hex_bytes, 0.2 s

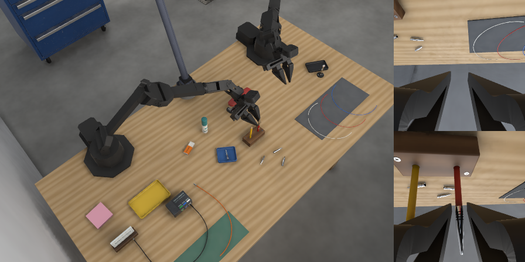R 191 1177 774, 62 61 -49, 63 -1 78, 16. L 312 1070 903, 37 71 -60, 85 0 52, 18. Camera 1265, -5 85 53, 100 5 0

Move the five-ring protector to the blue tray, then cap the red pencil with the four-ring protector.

7E58027EE7F97F880AA8F800800800800800800BA4
